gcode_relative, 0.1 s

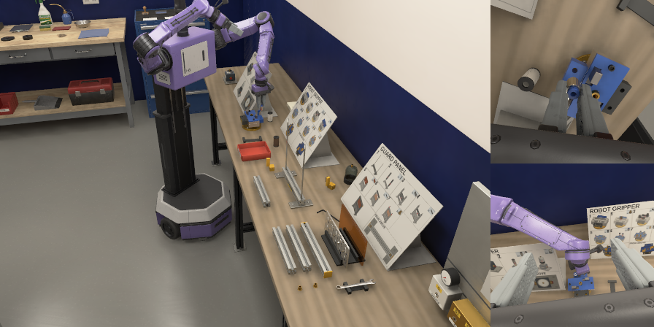R 389 48 560, 47 67 -57, 82 -57 0, 94. L 456 155 135, 0 1 -100, -44 -90 -1, 17. Base. Camera 1741 -1558 1138, -53 65 -54, 78 63 -2

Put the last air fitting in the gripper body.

T2 G91 G1 X-0.3 Y0.0 Z-5.2 A0.0 B0.0 C0.0 S0.0
